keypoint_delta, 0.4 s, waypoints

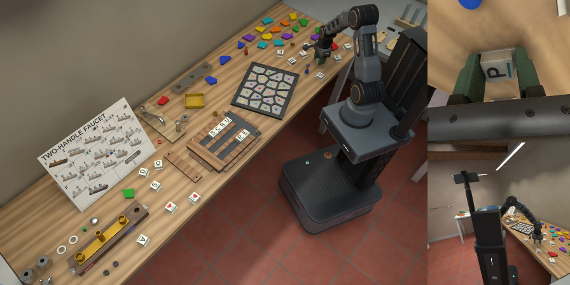R 569 1397 1531, -1 100 1, -29 -1 96, 38. Base. Camera 1419, -1 82 57, 100 1 0

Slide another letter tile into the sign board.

R500501500496499516506499485 B500500500
